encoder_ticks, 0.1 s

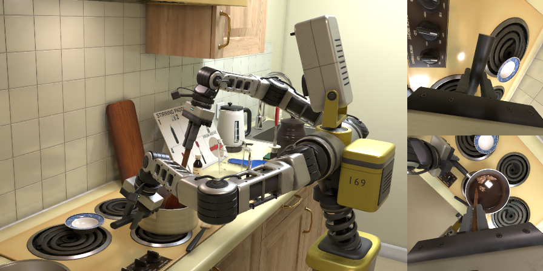R joints 116 -15 -85 59 -74 85 17, 416 196 286, 17 24 -96, 87 -49 3, 9. L joints 67 80 -68 109 -108 70 124, 466 401 93, 42 4 -91, 91 4 42, 23. Torso joints 466. Base. Camera -375 1341 673, 52 -81 -25, -83 -55 4
3368,1874,1080,2722,1207,3013,2240,9,2809,2959,1278,3291,816,2849,3456,23,466,0,0,2048

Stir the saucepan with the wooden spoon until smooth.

3369,1871,1081,2721,1207,3013,2242,0,2809,2958,1277,3290,816,2850,3455,17,466,0,0,2048
